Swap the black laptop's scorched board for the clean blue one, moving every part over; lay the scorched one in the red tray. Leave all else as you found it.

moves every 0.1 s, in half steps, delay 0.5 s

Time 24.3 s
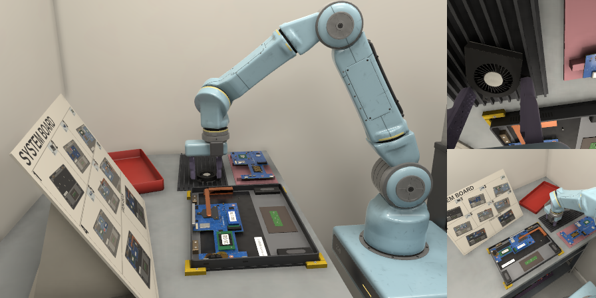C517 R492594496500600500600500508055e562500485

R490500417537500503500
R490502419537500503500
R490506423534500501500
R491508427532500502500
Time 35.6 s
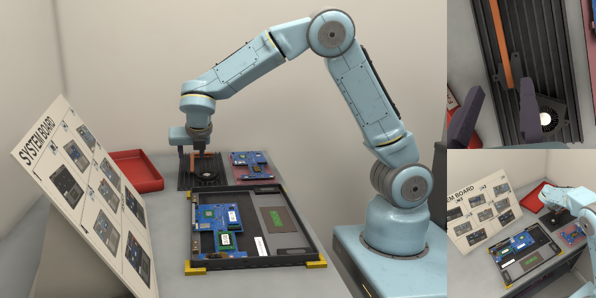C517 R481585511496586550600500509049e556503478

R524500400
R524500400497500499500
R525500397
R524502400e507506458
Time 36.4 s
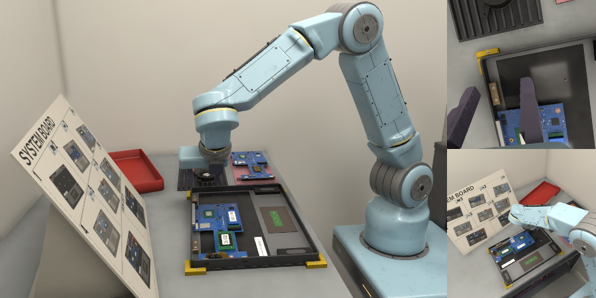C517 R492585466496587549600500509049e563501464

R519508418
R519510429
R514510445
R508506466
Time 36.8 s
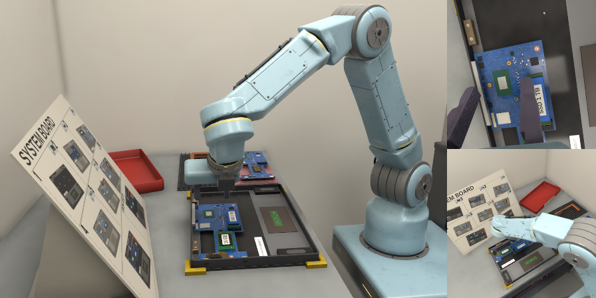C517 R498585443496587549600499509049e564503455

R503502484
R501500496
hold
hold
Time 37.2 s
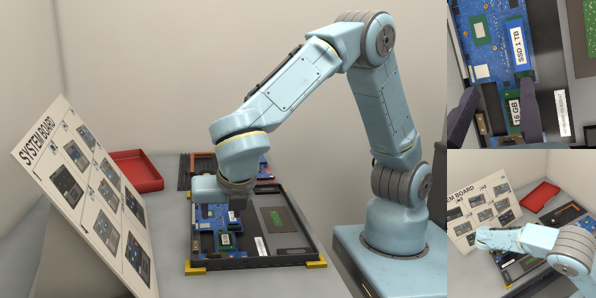C517 R502587426496588548600500509049e564506447

R500510500
R499522498
R499526498
R500524500
R500520500
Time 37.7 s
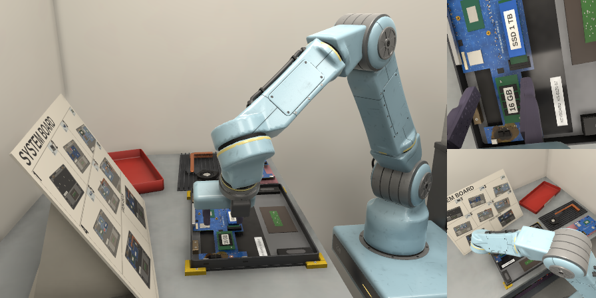C517 R503588423496588548600500508049e563507444

R500514500
R497508499
R496502499
hold
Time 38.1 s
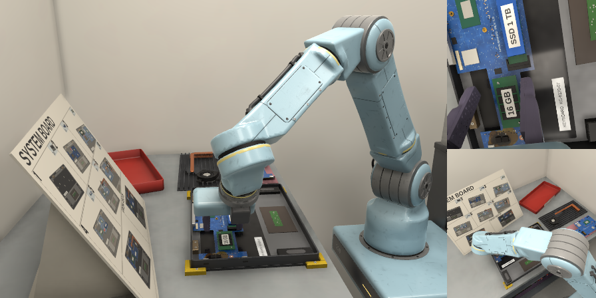C517 R503592422496588548600500509049e562509443

hold
R500500500500500500483
hold
hold
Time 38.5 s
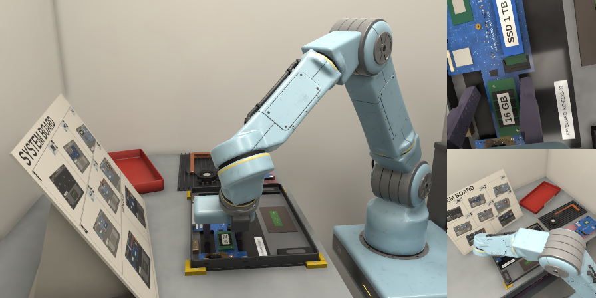C517 R503595422496588548600500508049e561510443

hold
hold
R500498500499500498500
R500498500501500496490
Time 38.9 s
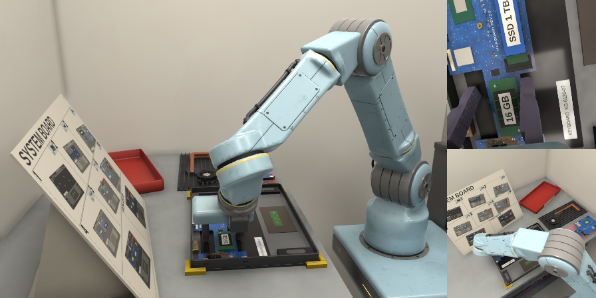C517 R502595422496588548600500508041e561510443

R500496500500500494500
R500494500500500494500
R500494500499500492500
R502494499500500494500
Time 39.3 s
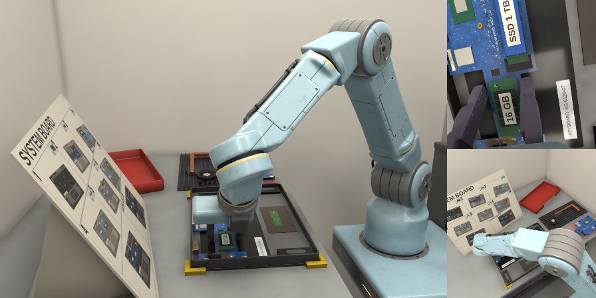C517 R502595422496588548600500509039e561510443

R509496501
R513494502
R509486501
R504476499501500502500
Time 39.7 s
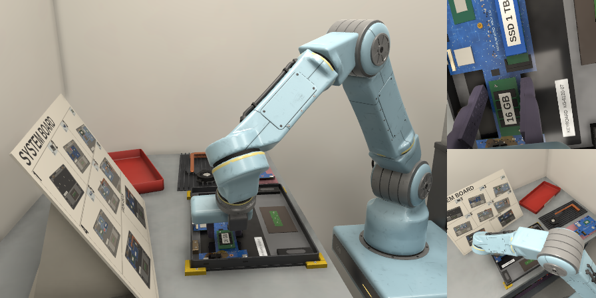C517 R502594422500588548600496508039e560510443

R502472499501500508500
R500474500500500513500
R500484500
hold
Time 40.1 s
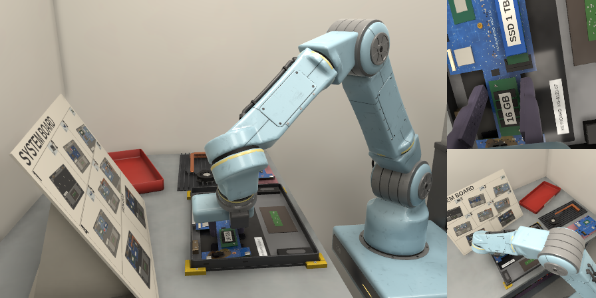C517 R504593423502588548599493508039e560510443

hold
hold
R496500514501500502500
R490498528501498502500
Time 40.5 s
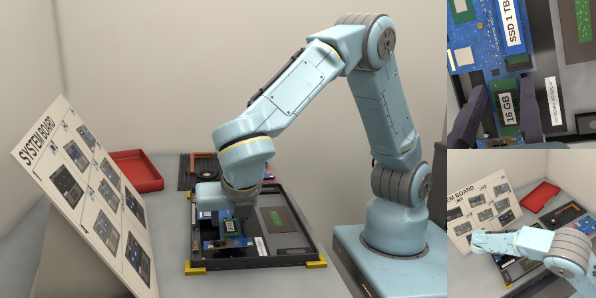C517 R504588422497588548600498509039e564507445

R481496552500494500500
R474498574500492500500
R469498590500492500500
R466496595500492500500
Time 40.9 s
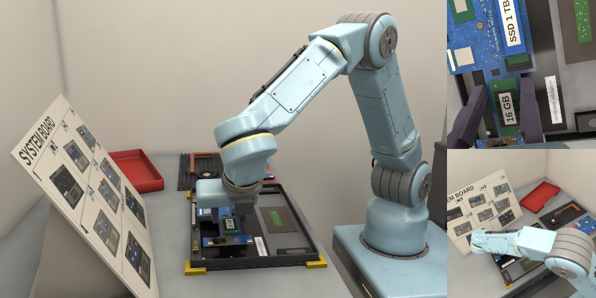C517 R504587423496588548600499508039e564507446

R465496600501490502500
R465496600501490502500
R463496599500490500500
R460496595500490500500
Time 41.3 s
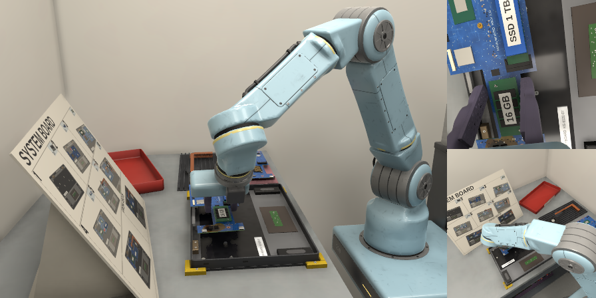C517 R500587436494588548599499513039e564504450

R456498597500490500500
R450498592500490500500
R442498586501492502500
R437498584501492502500
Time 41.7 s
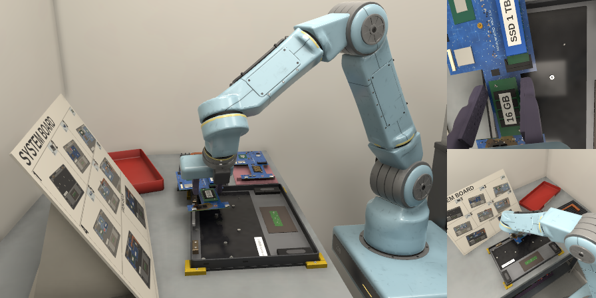C517 R491586460490588547598499521039e564501462

R433500577501492502500
R431500571500492500500
R426500564500492500500
R423502559501494502500
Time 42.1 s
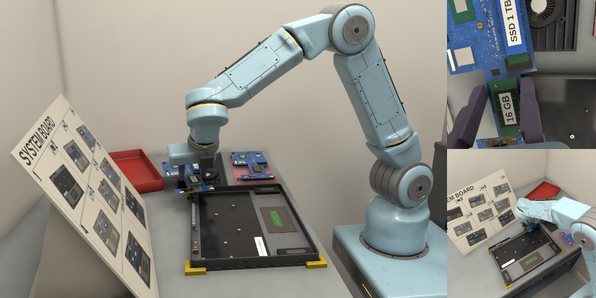C517 R481585479488588546596499527039e561502467

R418502552501494502500
R417502548
R419504541501496502500
R423504534501496502500
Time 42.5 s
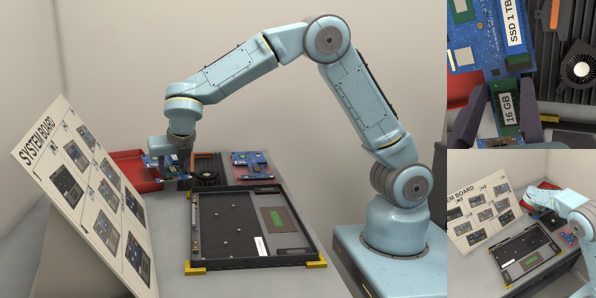C517 R464586497485588545594499534039e548508475

R442502521500496500500
R464500512
R485500505
hold
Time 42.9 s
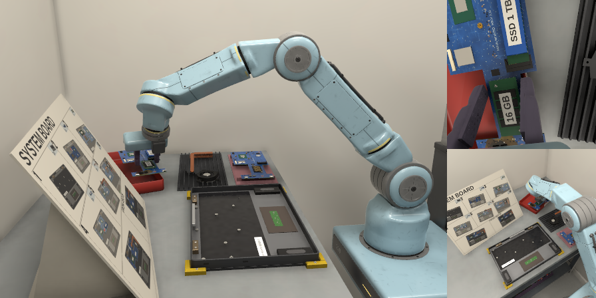C517 R449586507483588544593499536039e538516479

R500498500
hold
R500502500
R500508500
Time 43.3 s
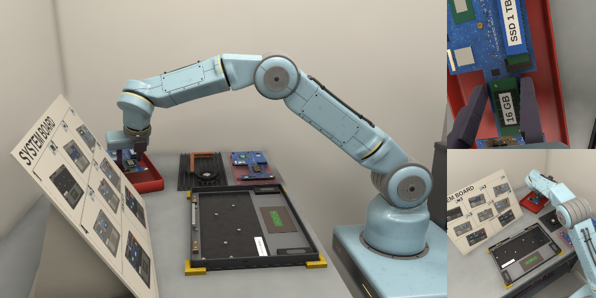C517 R438587511482588544592499539039e528526483

R500518500
R500530500
R500536500
R500530500
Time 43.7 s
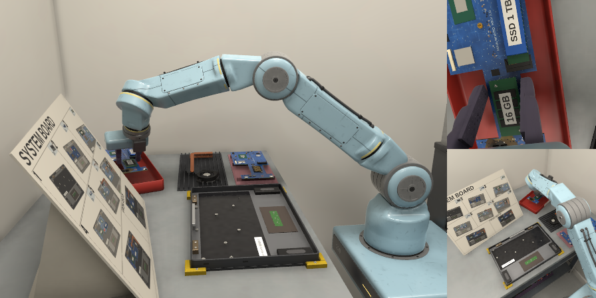C517 R437587511482588544592500539039e527527483

R500520500
R500512500
R500508500
hold
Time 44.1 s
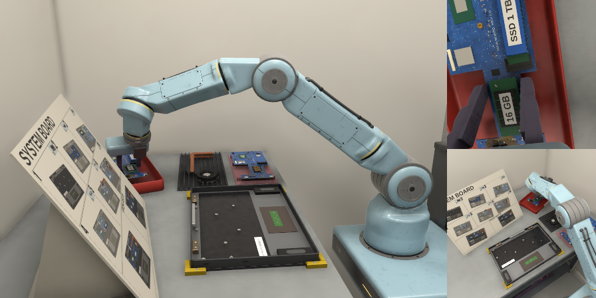C517 R437592511482588544592499539039e527528483

hold
R500500500
hold
R500500500500500500510
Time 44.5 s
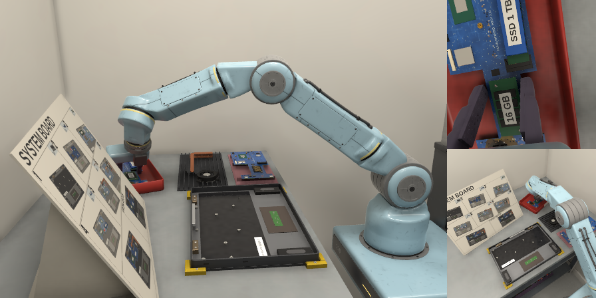C517 R437596511482588544592500539039e526529483

hold
hold
hold
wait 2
R500492500
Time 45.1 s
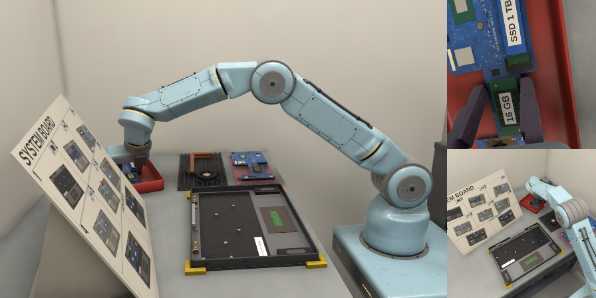C517 R437597511482588544592500539048e526529483

R503482501
R503466501
R507452502
R537454503500504500500
R569464505500508500500
R590480506498510501500
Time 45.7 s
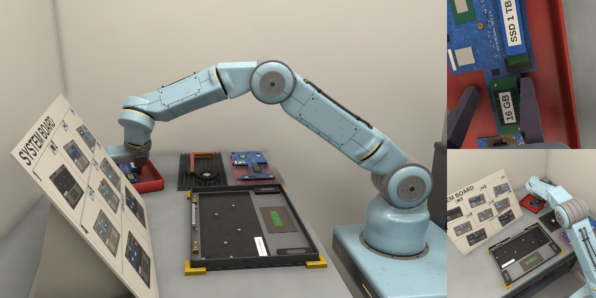C517 R437596511482588544592500539049e526529483

R601496507497510499500
R603500506497510499500
R603500506499512498500
R603502506499512498500
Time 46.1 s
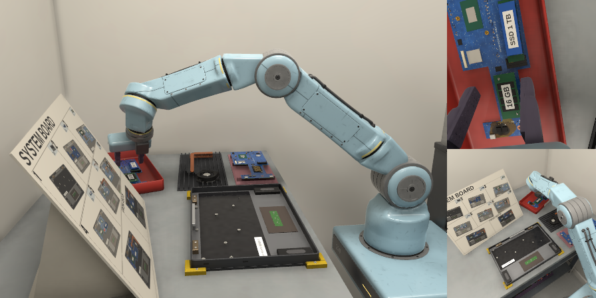C517 R443587512483588544593500537049e534520483

R603502506497510499500
R604500508497510499500
R604500508497512499500
R601502507499512498500
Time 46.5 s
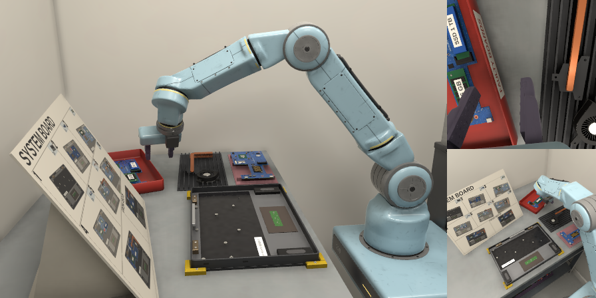C517 R462585513486589544595500531049e546509483

R601502507499510498500
R597504506498510501500
R591506508498510501500
R582510507499510498500
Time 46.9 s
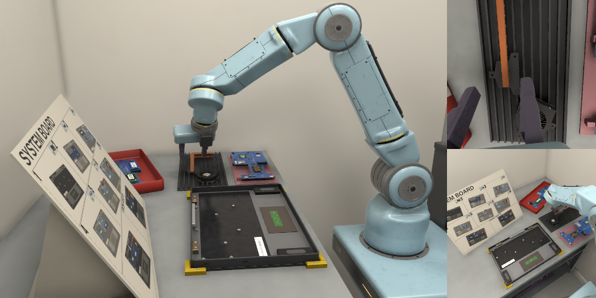C517 R485585515490589544597500523049e562500483

R573510505499508498500
R551508502499506498500
R532506502
R515504501500502500500
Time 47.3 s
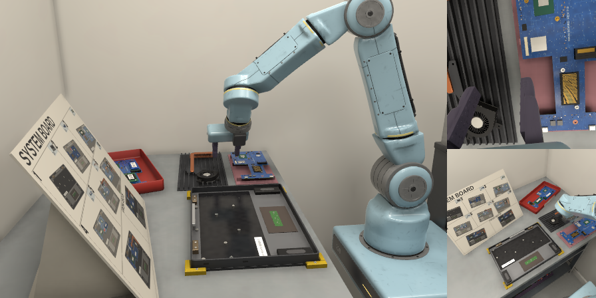C517 R507585517493590544599500515049e578493483

hold
hold
hold
R500510500
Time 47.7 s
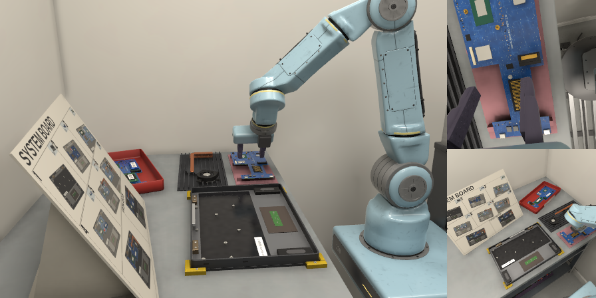C517 R523587518497590544600500509049e590491484

R501522502
R501526502
R501524502
R498518501
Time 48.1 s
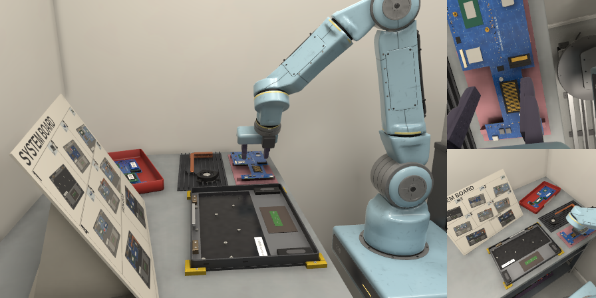C517 R525587518497590544600500508049e591491484

R498514501
R497508499
R497504499
hold
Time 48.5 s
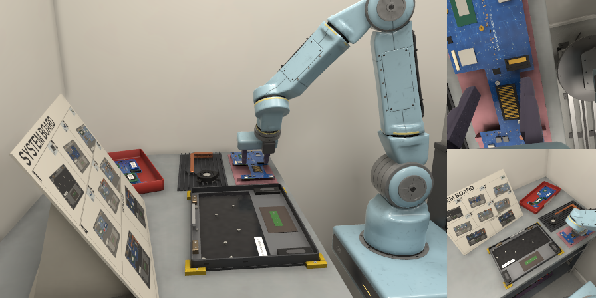C517 R525592518497590544600500508049e587491484

hold
R500500500500500500483
hold
hold
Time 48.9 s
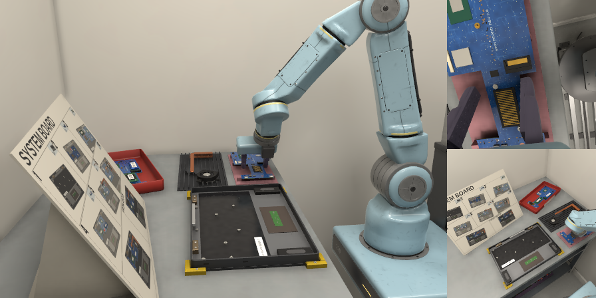C517 R524594518497590544600500508049e585492484

hold
hold
hold
R500498500500500500490
R500494500
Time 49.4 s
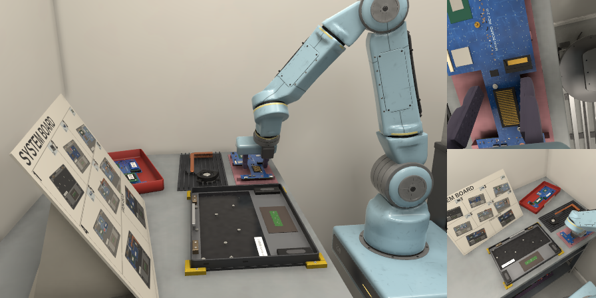C517 R524595518497590544600500508040e585492484

R500488500
R500480500
R500474500
R500472500
R500476500
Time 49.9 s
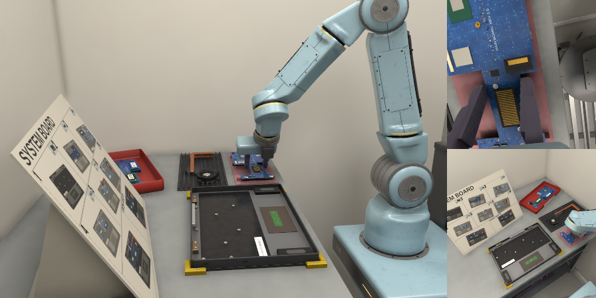C517 R524594518497590544600500508039e585492484

R500486500
hold
hold
hold
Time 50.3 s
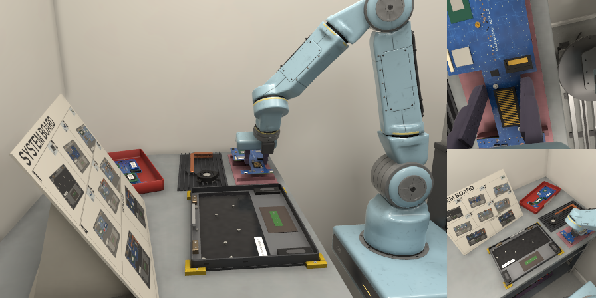C517 R524590518497590544600500508039e589491484

R499500490
R494498475
R488496451501500497500
R485496429
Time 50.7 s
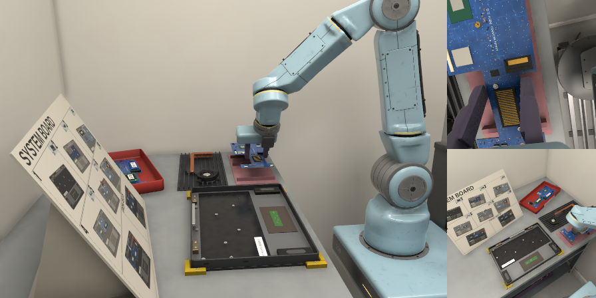C517 R524587518497590544600500508039e590491484

R483496415
R480496408499500498500
R479498404
R480498401499500498500
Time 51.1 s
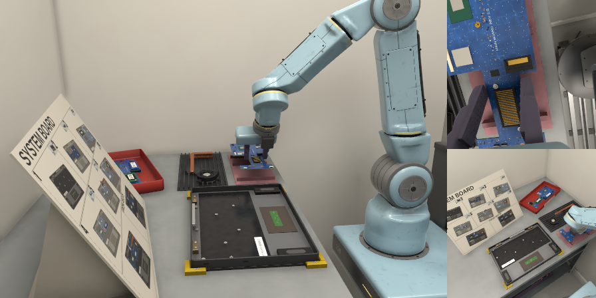C517 R523587514497590544600500508039e590491484

R480498401501500497500
R479500404
R479502404499500498500e466514461
R478502402
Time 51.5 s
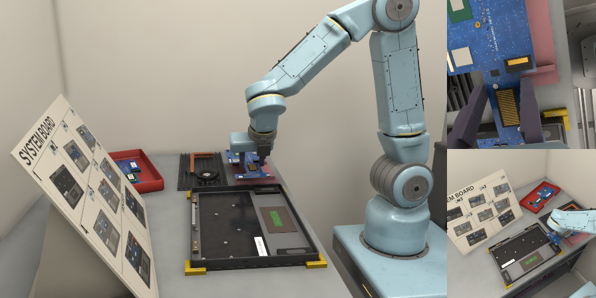C517 R519586492498590544600498508039e586492479

R478502402499500498500
R480502406
R478502402501500497500
R480502401501498497500
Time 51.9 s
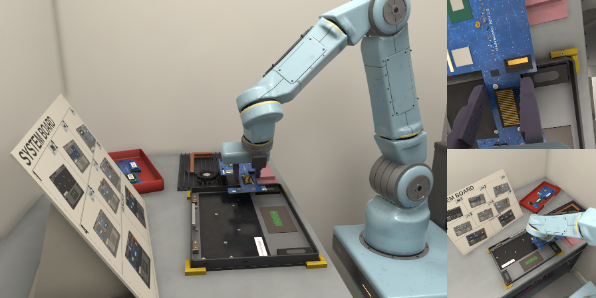C517 R514586471500590544600496508039e579494472

R478502402499498498500
R480502406499500498500
R481504418
R486508431499500498500
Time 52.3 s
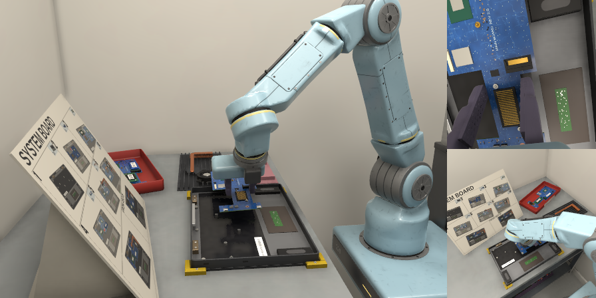C517 R510587449501589545600495508039e570499462

R493514458
R496518482
R499512496
hold
